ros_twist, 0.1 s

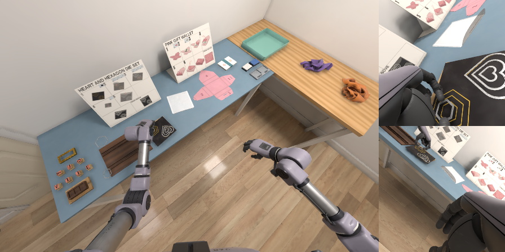R 350 -341 137, 0 0 -100, 77 64 0, 30, tips 15 24 125, 22 69 125, 5 70 125, -13 70 122, -33 70 109. L 565 239 25, -1 0 -100, -98 18 1, 16, tips 15 -24 109, 23 -66 110, 5 -44 68, -12 -41 60, -27 -38 55. Base. Head -3 66. Camera 220 -3 831, 41 -2 -91, -5 -100 0

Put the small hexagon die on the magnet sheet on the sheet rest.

right_twist: {linear: {x: 0.000, y: 0.000, z: 0.000}, angular: {x: 0.00, y: 0.00, z: 0.00}}
right_gripper: {position: 0.030}
right_thumb: {thumb_x: 0.000, thumb_y: 0.000, thumb_z: 0.000}
right_index: {index_x: 0.000, index_y: 0.000, index_z: 0.000}
right_middle: {middle_x: 0.000, middle_y: 0.000, middle_z: 0.000}
right_ring: {ring_x: 0.000, ring_y: 0.000, ring_z: 0.000}
right_little: {little_x: 0.000, little_y: 0.000, little_z: 0.000}
left_twist: {linear: {x: 0.000, y: 0.000, z: 0.000}, angular: {x: 0.00, y: 0.00, z: 0.00}}
left_gripper: {position: 0.012}
left_thumb: {thumb_x: 0.000, thumb_y: 0.000, thumb_z: 0.000}
left_index: {index_x: 0.000, index_y: 0.000, index_z: 0.000}
left_middle: {middle_x: 0.000, middle_y: 0.000, middle_z: 0.000}
left_ring: {ring_x: 0.000, ring_y: 0.000, ring_z: 0.000}
left_little: {little_x: 0.000, little_y: 0.000, little_z: 0.000}
cmd_vel: {linear: {x: 0.000, y: 0.000}, angular: {z: 0.00}}
head: {pan: 0.00, tilt: 0.00}
